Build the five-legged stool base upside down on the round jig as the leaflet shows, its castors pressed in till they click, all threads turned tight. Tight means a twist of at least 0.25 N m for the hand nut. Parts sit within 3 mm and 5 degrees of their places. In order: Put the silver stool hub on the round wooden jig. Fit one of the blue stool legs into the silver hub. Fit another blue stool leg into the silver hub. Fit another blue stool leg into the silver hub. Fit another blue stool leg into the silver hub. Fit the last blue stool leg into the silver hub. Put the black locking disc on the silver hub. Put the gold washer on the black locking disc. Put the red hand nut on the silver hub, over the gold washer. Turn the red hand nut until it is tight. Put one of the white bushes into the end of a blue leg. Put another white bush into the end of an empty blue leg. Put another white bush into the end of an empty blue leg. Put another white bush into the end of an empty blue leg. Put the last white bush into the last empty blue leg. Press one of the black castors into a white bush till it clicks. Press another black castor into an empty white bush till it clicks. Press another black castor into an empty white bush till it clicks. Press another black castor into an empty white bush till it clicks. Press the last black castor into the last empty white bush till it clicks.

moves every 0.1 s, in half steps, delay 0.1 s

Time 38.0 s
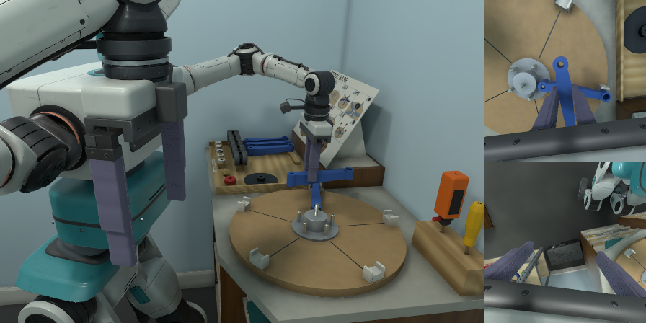C523 R471559342500600500521500598128e416526304 L547611482499600501486499599026e500536543

L591518416499502497500
L591526425
L571534444
L547538467
L523524483
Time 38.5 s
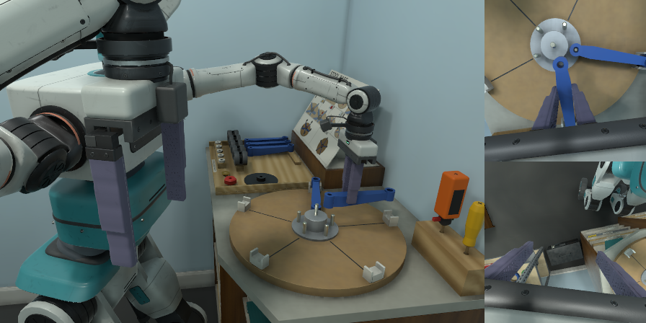C523 R471559342500600500521500598128e416526304 L569618463499600501487499599026e515540515

L508510493
hold
hold
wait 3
L500502500
L500506500
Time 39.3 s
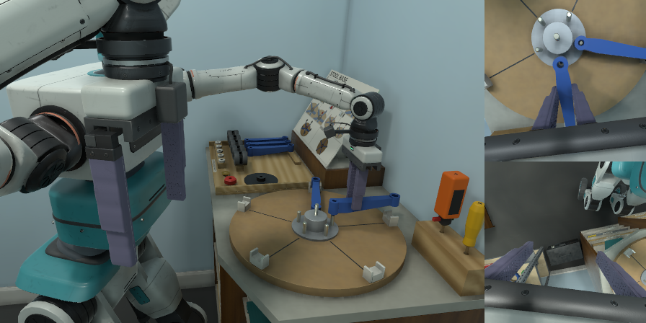C523 R471559342500600500521500598128e416526304 L571620462500600500487500599026e516542512

L500510500
L500512500498500499500
L500512500
L502510501
L500508500
